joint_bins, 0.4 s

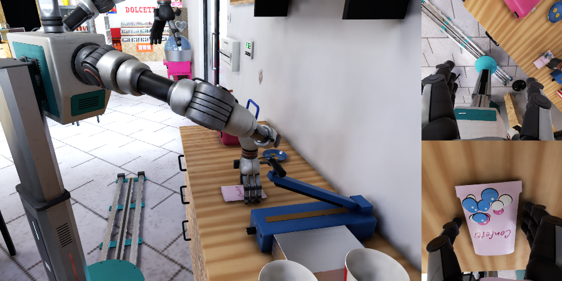R joints 28 81 -60 85 -96 59 -47, 400 -574 917, 0 0 -100, -64 -77 0, 113, tips 0 -66 145, 23 65 146, 0 65 146, -23 65 146. L joints 125 1 -99 67 -54 97 -25, 478 -76 1425, 0 0 -100, 0 -100 0, 126, tips 0 76 145, 23 -74 147, 0 -74 147, -23 -74 147. Torso joints 873. Base. Camera -381 -1055 1536, 69 59 -41, 65 -76 0

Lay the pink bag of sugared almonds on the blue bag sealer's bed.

127 127 128 126 128 127 127 231 128 128 128 128 128 128 128 128 128 128 128 128 128 128 128 127 128 128 128 255 128 128 128 128 128 128 128 128 128 128 128 128 128 128 128 128
